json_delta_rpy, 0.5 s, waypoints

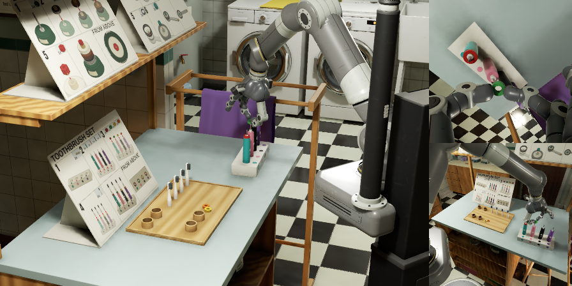R 685 21 1028, 23 -1 -97, 97 0 23, 13, tips 0 -22 158, 30 100 174, 0 14 160, -30 100 173. Camera -1173 1296 1867, 79 -48 -38, -52 -86 0

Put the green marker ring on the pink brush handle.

{"arm": {"position": {"x": -2.7, "y": 1.3, "z": -28.1}, "rotation": {"roll": 0.0, "pitch": 0.0, "yaw": -0.1}, "grip": 0.00, "thumb": {"thumb_x": 0.0, "thumb_y": 1.7, "thumb_z": -0.8}, "index": {"index_x": 0.0, "index_y": 0.3, "index_z": -0.2}, "middle": {"middle_x": 0.0, "middle_y": -4.4, "middle_z": -2.3}, "ring": {"ring_x": 0.0, "ring_y": 0.1, "ring_z": -0.1}}}
